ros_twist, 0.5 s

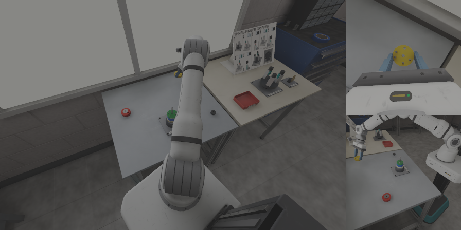R 625 -487 85, 40 13 -91, 30 -95 0, 57. Camera -19 102 755, 46 -38 -80, -64 -77 0

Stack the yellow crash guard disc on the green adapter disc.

twist: {linear: {x: -0.109, y: 0.124, z: 0.106}, angular: {x: -0.01, y: 0.01, z: -1.40}}
gripper: {position: 0.045}
